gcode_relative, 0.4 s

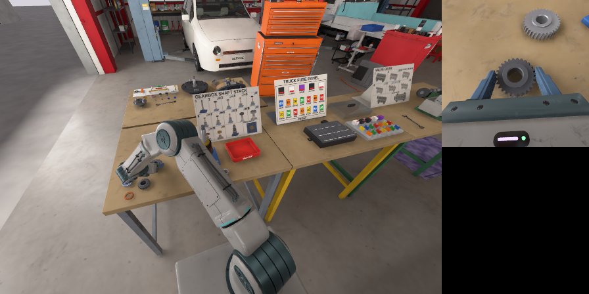R 674 268 26, 68 -35 -65, -46 -89 0, 69. Camera 1 124 723, 68 -24 -69, -33 -95 0

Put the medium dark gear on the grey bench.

G91 G1 X-0.1 Y0.5 Z-8.1 A0.0 B0.0 C0.0 S58.3
